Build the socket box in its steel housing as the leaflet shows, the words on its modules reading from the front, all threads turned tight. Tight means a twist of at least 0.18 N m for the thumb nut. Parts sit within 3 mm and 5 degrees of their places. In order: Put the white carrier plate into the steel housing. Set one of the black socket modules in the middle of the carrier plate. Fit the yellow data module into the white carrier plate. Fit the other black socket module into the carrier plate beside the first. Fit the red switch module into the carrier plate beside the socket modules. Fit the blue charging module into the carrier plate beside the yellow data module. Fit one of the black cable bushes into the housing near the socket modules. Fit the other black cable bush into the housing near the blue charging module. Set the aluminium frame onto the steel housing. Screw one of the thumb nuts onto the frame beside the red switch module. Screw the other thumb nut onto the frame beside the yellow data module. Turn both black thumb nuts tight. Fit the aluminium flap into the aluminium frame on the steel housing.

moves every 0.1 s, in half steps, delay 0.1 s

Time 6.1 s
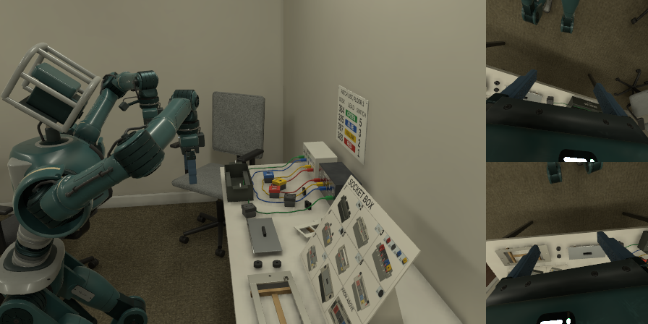C519 R457613536499600500480500598110e439571464 L420608601500600500479500598110e376566660

hold
R500496500 L500496500
R500486500e500486500 L500486500e500486500
R500472500e500470500 L500472500e500470500
R500460500e500460500 L500460500e500460500
R500452500e499456501 L500452500e500458500
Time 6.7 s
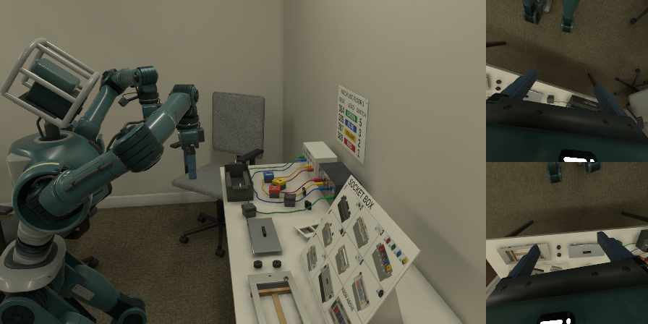C519 R457609536499600500480500598110e439568464 L420604601500600500479500598110e376563660

R500448500e499456501 L500448500e500456497
R500454500e500458500 L500454500e500458500
R500460500e500458500 L500460500e500458500
R500462500e500460500 L500462500e500460500
R500460500e500460500 L500460500e500460500
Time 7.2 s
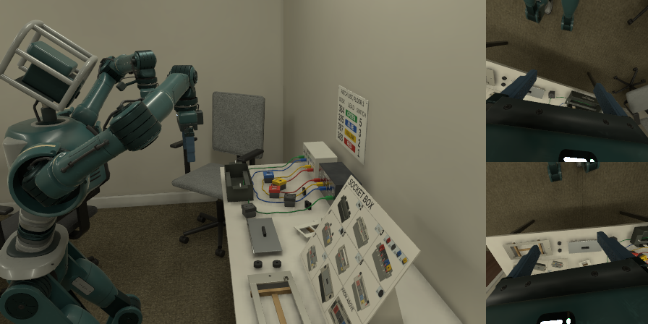C519 R457595536499600500480500598110e439554464 L420590601500600500479500598110e376549660

R500460500e500460500 L500462500e500460500
R500460500e500460500 L500460500e500460500
R500462500e500462500 L500460500e500460500
R500462500e500462500 L500462500e500462500
R500462500e500462500 L500464500e500462500
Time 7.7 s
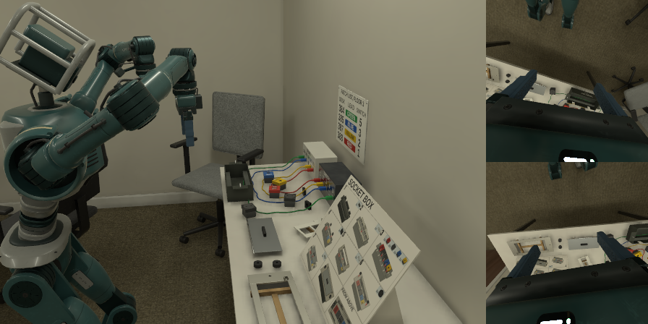C519 R457584536499600500480500598110e439543464 L420579601500600500479500598110e376538660

R500468500e501464499 L500468500e501464501
R500480500e503470497 L500480500e500470503
hold
hold
hold
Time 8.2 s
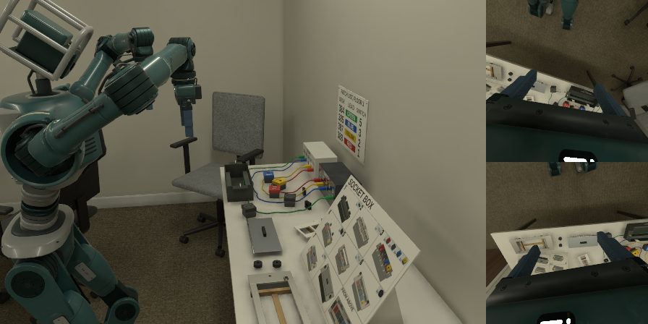C519 R457579535499600500480500598110e440537464 L420575601500600500479500598110e376532660

hold
hold
B501501501
B506504505
B515509510
B524515517
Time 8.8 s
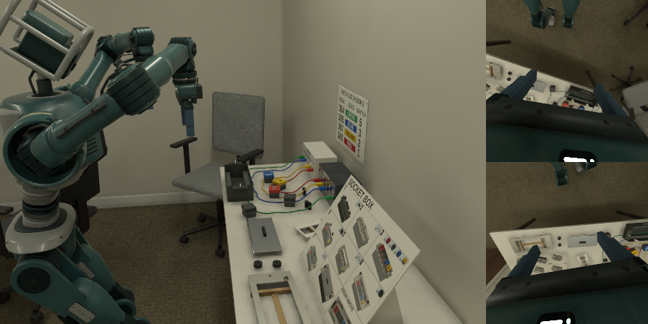C519 R459579539500600500478500598110e443537467 L421574604501600500478500598110e377532663

B532521523
B539526528
B545530532
B550533535
B553535538
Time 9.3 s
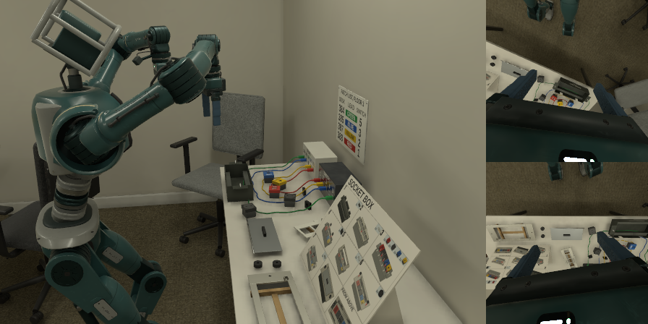C519 R475579566500600500469500595110e463537489 L431574627500600500469500595110e381532679

B555536540
B556537541
B555537540
B552536538
B550534536
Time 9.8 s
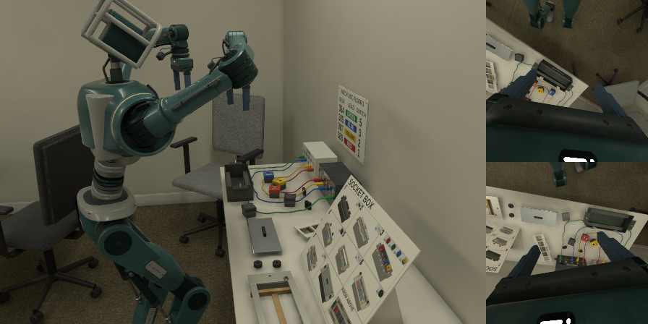C519 R495579611499600499455500589110e494537532 L442574664500600500455500589110e384532708

B545530533
B540526529
B533521524
B526517518
B518511513
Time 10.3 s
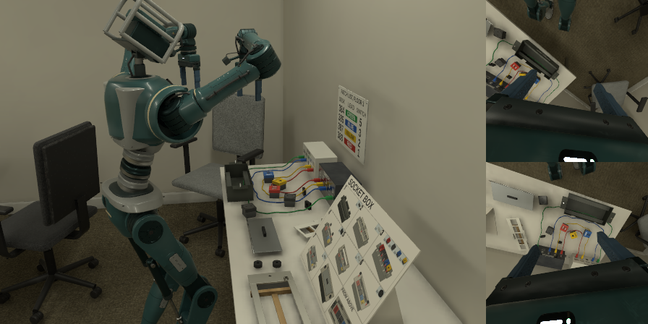C519 R505579648499600499445500583110e515537574 L446574694500600500445500583110e384532733

B509505506
hold
hold
hold
hold
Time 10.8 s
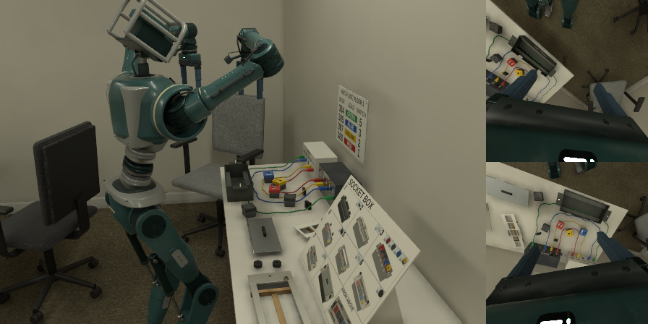C519 R505579650500600500444500583110e517537577 L446574697500600500444500583110e384532735

hold
hold
R501504496500504500472
R516522482500524500500
R533542465500546500500
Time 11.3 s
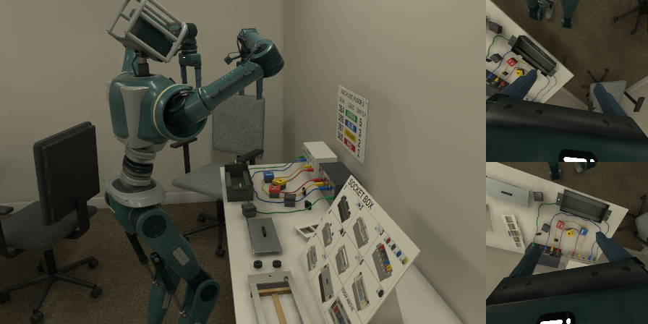C519 R507581649500600499450500587097e518538575 L446574697500600500444500583110e384532735

R544554451500560500500
R547560445500568500500e506524438
R546562444500570500500e502524436
R547560445500568500500e500528441
R548560447500568500500e500532446
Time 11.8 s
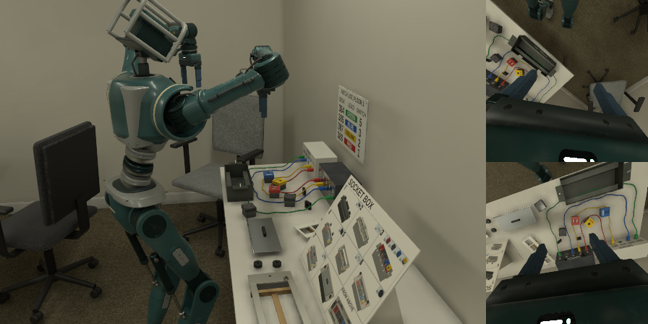C519 R519597635500600500510500599082e519546560 L446574697500600500444500583110e384532735

R547562445500570500500e497532446
R547562445500570500500e496532450
R547562445500570500500e495534452
R547560445500570500500e492532455
R547560445500570500500e490530459
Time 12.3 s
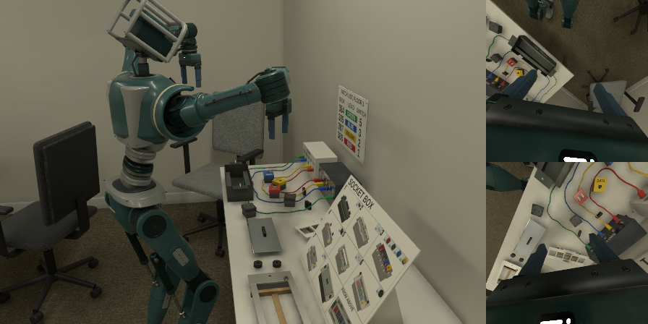C519 R531613621499600500565500576082e518553548 L446574697500600500444500583110e384532735

R548560447500570500500
R548562444500570500500
R547562445499568499500
R547560445499570499500
R547560445500570500500
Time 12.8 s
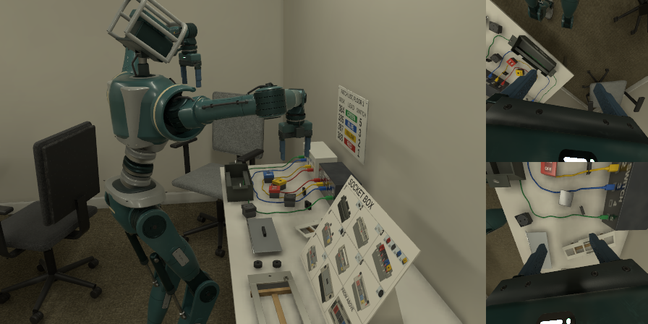C519 R544630606500600500598500520082e516562538 L446574697500600500444500583110e384532735

R548562444500568500500
R547562445499568499500
R547562445499570499500
R547560445501570499500
R547560445501570499500
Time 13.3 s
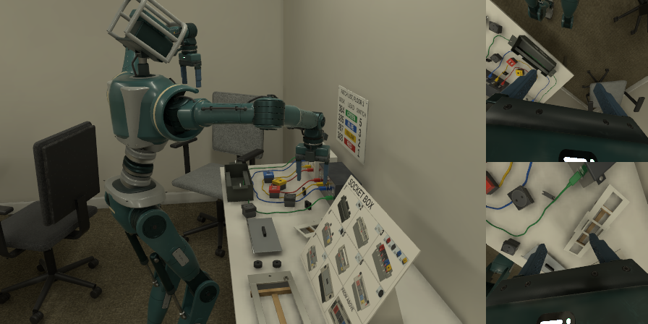C519 R558647591499600500589500455082e514569534 L446574697500600500444500583110e384532735

R547560445500568500500e504528501
R547560448499568499500
R541554451499562499500
R534542461500550500500
R520524477500528500500
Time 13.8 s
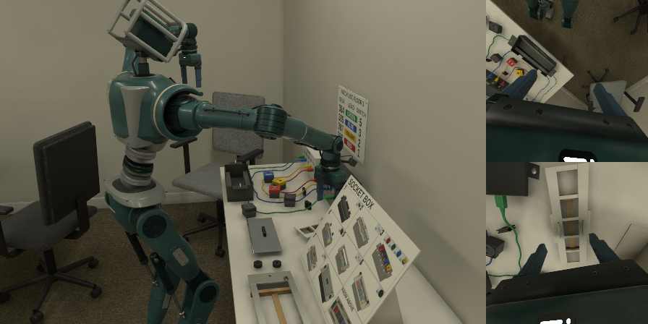C519 R570662577500600500546500411082e516575535 L446574697500600500444500583110e384532736

R507508493
R501500501500500497500
hold
hold
hold
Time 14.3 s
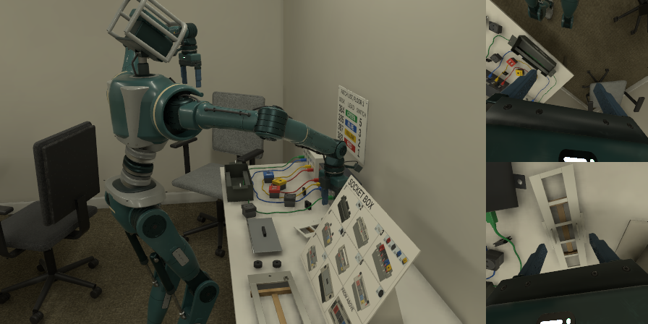C519 R572664576500600500539500408082e516577536 L446574697500600500444500583110e384532736

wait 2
R496522501499500501500
R493544504500502503500
R496548504
R499542501500500500500
R499540501
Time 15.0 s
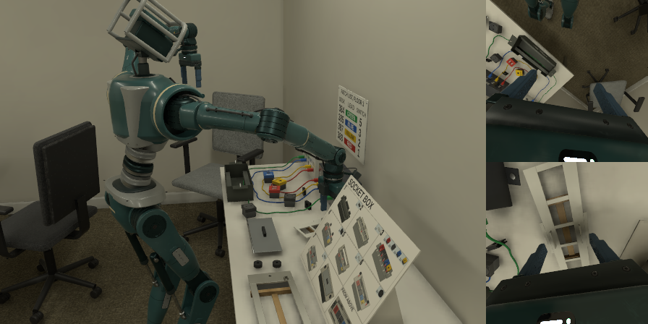C519 R571672576499600500538500407082e518579539 L446574697500600500444500583110e384532736

R500536500
R500520500
R500506500
hold
R500500500500500500460
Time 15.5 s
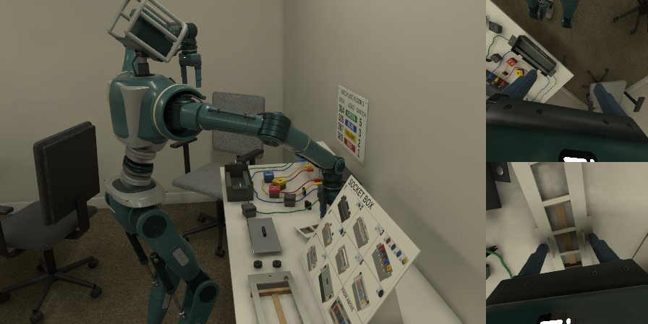C519 R570679576499600500538500408082e519582541 L446574697500600500444500583110e384532736

R500500500500500500460
R500500500500500500460
R500500500500500500460
R500500500500500500490
R500500500500500500490
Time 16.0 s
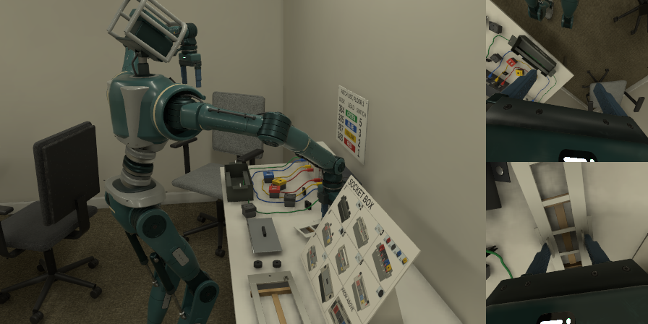C519 R571679576499600500538500408063e519582541 L446574697500600500444500583110e384532736

R500500500500500500490
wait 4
R500464500
R500426500
R499402501
R494394506
R490394513e482464476
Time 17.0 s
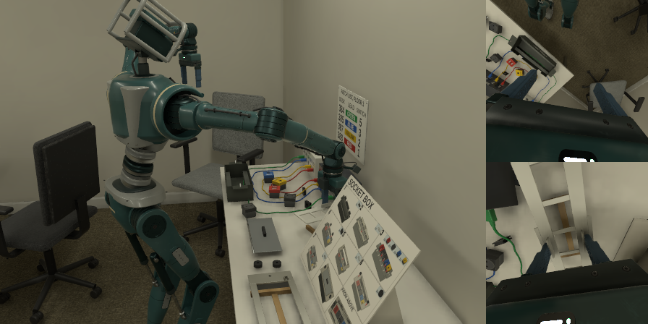C519 R570662576500600500538500408063e516577536 L446574697500600500444500583110e384532736

R484398521
R474402534
R463410545500496500500
R453426558500482500500
R444440569500468503500
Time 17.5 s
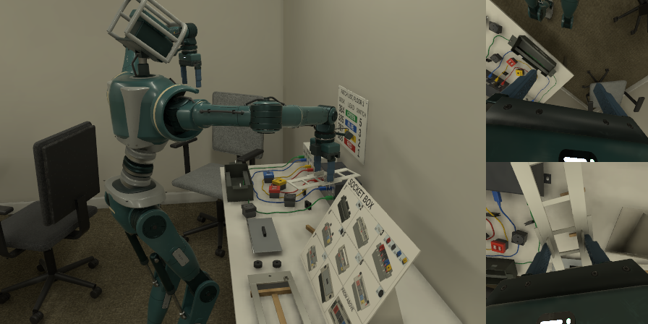C519 R562634587500600500544500410063e512569531 L446574697500600500444500583110e384532735

R437458576500464503500
R434472582501466501500
R432486582500468500500e518478533
R430494583500470500500e521474541
R430498586501470501500
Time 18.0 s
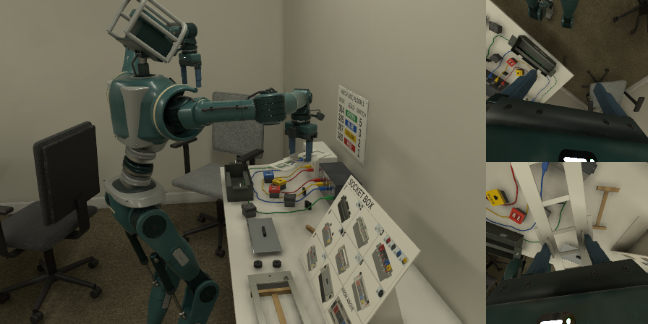C519 R545627606500600499568499427063e515565536 L446574697500600500444500583110e384532735

R433500583501472501500
R432500582501472501500
R429500584501472501500
R429500584500472500500
R430498583500472500500e516480585
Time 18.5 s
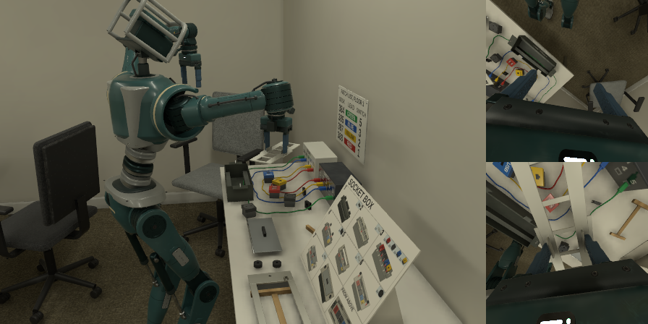C519 R526627629499600499585500447063e522561553 L446574697500600500444500583110e384532735

R432498582501472501500e511480588
R432498584501472501500
R432500584500472500500
R432500584500472500500
R430500583503472500500
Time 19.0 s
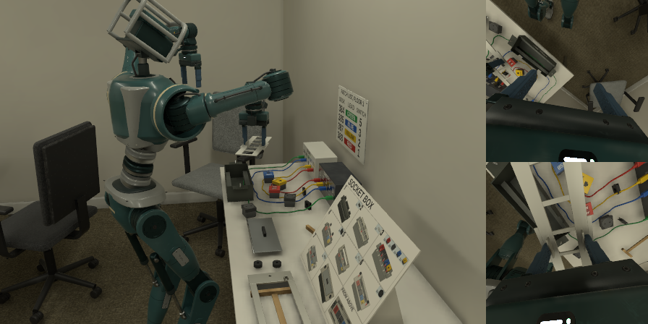C519 R505627654499600499597500475063e525557584 L446574697500600500444500583110e384532735

R430504583503470500500
R432514582500468500500e477504599
R436528577500468500500e473512595
R444550566500474500500e474530582
R456572555501482501500e477544568
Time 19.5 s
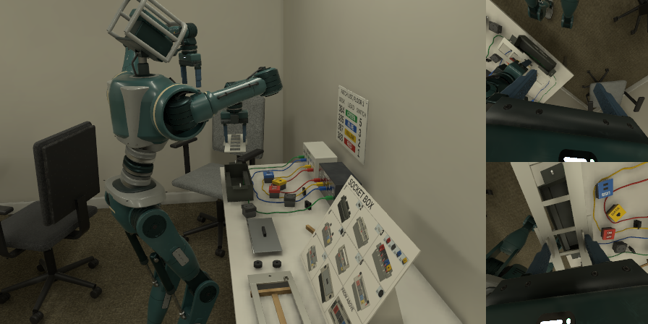C519 R487634675500600499600500503063e518561610 L446574697500600500444500583110e384532736

R471592537
R484600518501498499500
R493592507
R499572501
R501542499
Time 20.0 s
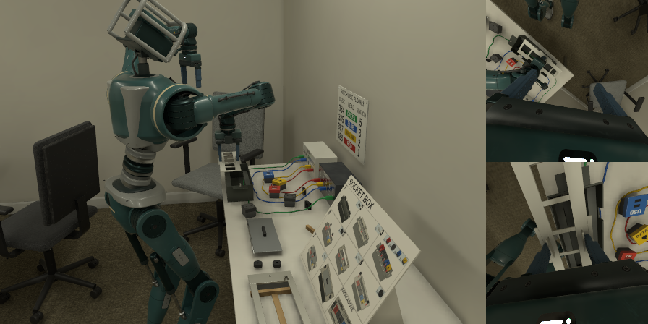C519 R482656681500600499600500507063e515572619 L446574697500600500444500583110e384532735

hold
hold
hold
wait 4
R519498479503500506500
R534498458506500509500
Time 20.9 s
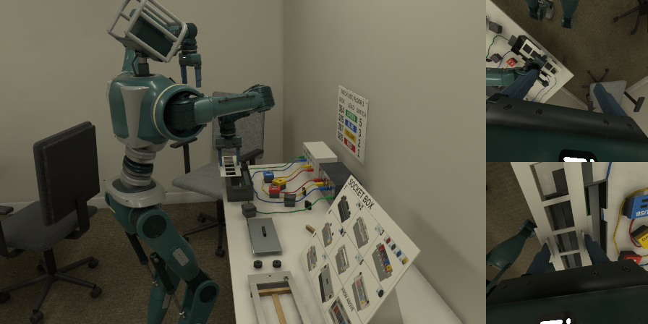C519 R483659680499600500600501507063e516575617 L446574697500600500444500583110e384532735

R540502452507500510500
R533508459506500509500
R519518476
R506522492
R501520499
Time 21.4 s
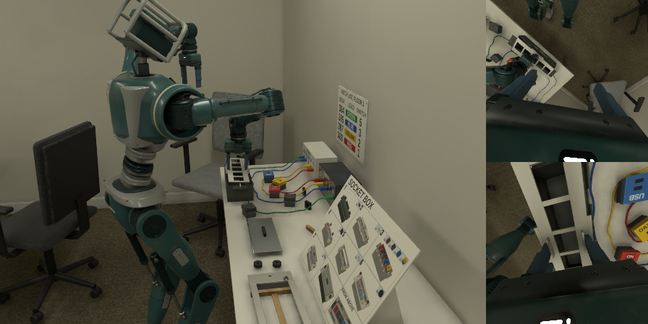C519 R490661671492600504600507507063e522577605 L446574697500600500444500583110e384532735

R503514500
R504508499
R503502497
R503502497499500499500
R501506499497500497500
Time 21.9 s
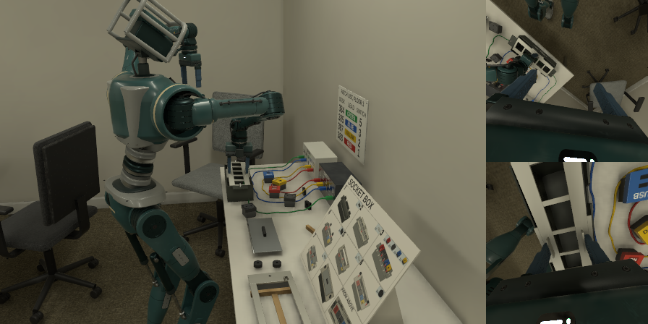C519 R491664670493600504600507506063e522579605 L446574697500600500444500583110e384532736

R501510499497500494500
R501510499496500493500
R503506500497500494500
hold
hold
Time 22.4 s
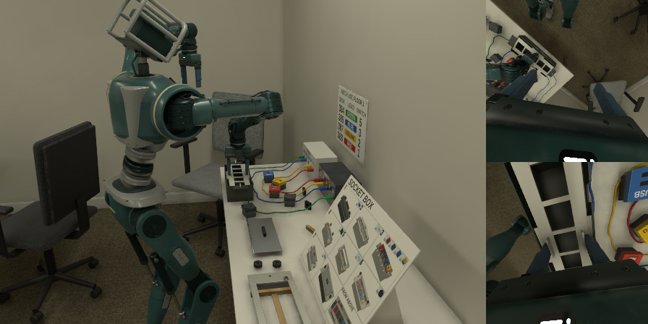C519 R491666670497600501600503506063e521579608 L446574697500600500444500583110e384532736

R500514500500500497500
R500526500497500494500e493504516
R500534500
R499534501
R500522500
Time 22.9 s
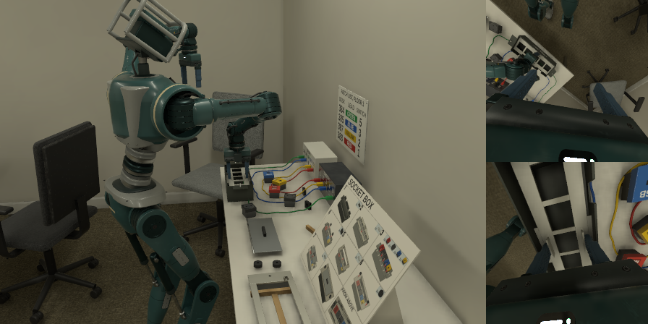C519 R491671670500600500600500506063e520580610 L446574697500600500444500583110e384532736

R500508500
hold
hold
R500504500500500500510
R500504500500500500509
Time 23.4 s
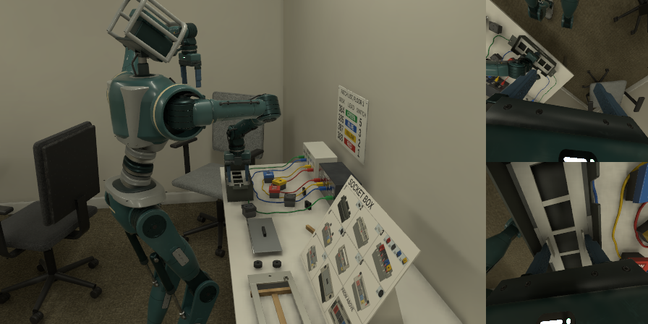C519 R491674670500600500600500506068e519582611 L446574697500600500444500583110e384532736

hold
hold
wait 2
R501470499
R501438496500498500494
R504418476501496499500
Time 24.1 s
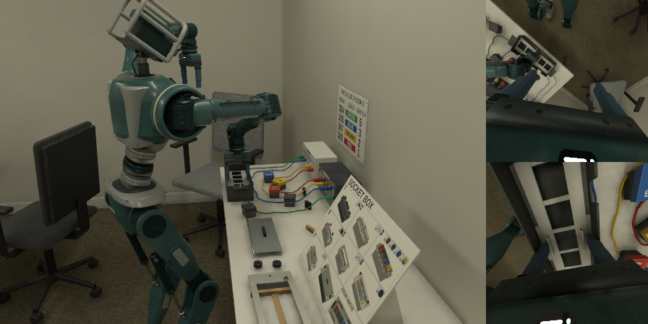C519 R491667670499600500600501507066e520578609 L446574697500600500444500583110e384532736

R506428449500494500500
R510454425500490500500
R513482405499488501500
R513498397499488501500e519482408
R515500398500488500500e512484407
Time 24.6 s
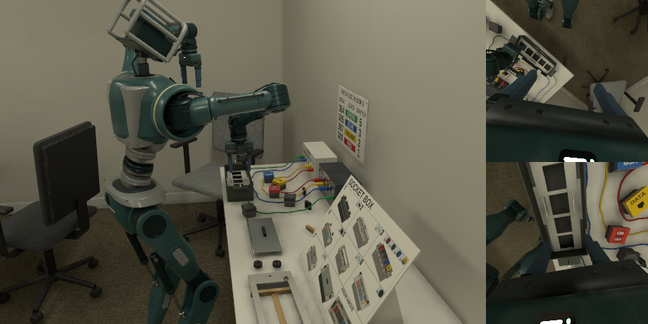C519 R494657649500600500599500516064e526569589 L446574697500600500444500583110e384532735

R515500398500488500500e505490402
R513502400499488501500e499492400
R513502397499488501500e491506388
R515500398499486499500e481526375
R513504400499486499500e468538365
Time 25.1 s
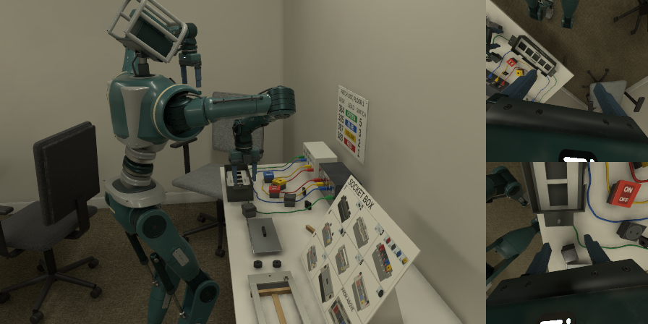C519 R498657624499600500597500526064e526568565 L446574697500600500444500583110e384532735

R513512405500488500500e454542377
R510532431e465536416
R504546465497498500500e485528470
R501534487497498500500
hold
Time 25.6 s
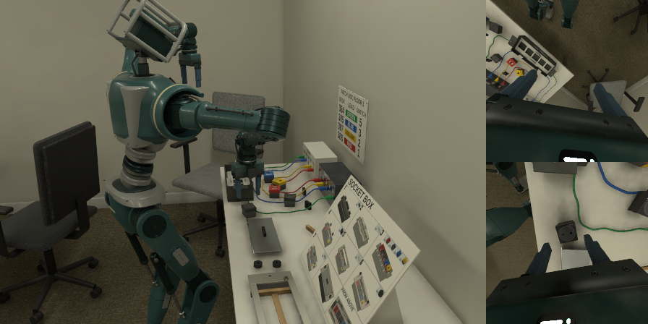C519 R500664606499600500594501533064e518578539 L446574697500600500444500583110e384532736

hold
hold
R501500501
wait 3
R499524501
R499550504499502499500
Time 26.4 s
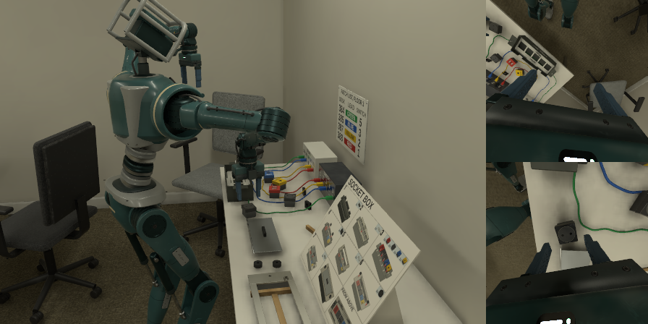C519 R501664606500600500594500534064e518578540 L446574697500600500444500583110e384532736

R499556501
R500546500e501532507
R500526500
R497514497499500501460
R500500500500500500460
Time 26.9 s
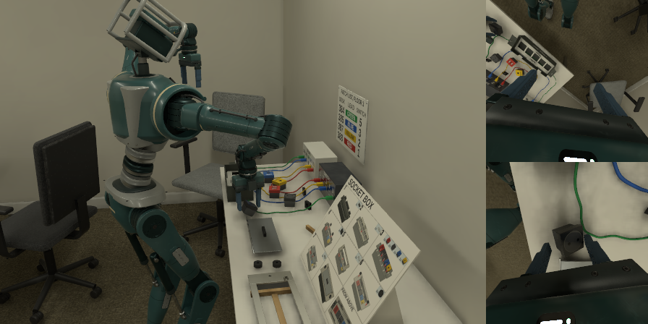C519 R500676606500600499595500533064e520585543 L446574697500600500444500583110e384532736

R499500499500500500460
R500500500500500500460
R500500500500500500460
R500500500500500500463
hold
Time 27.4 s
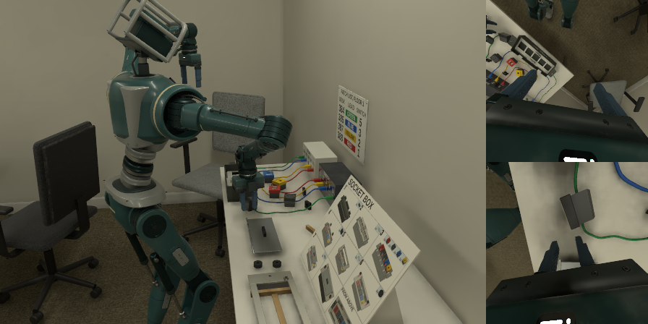C519 R501676606501600499595500533024e520585544 L446574697500600500444500583110e384532735

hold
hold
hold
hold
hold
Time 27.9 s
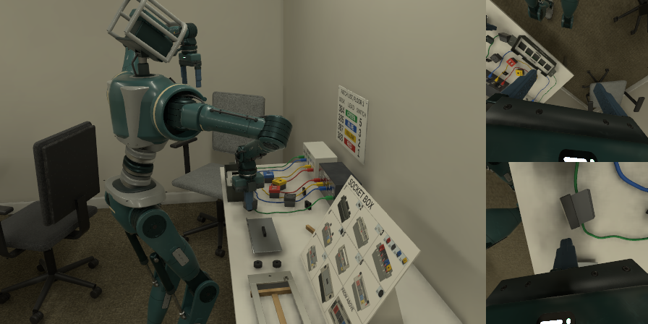C519 R500676606500600499595500533000e520585544 L446574697500600500444500583110e384532735

R503476509500498500540
R504456521501494501540
R510456547501490501540
R514464565500484500540
R514472565500484500540
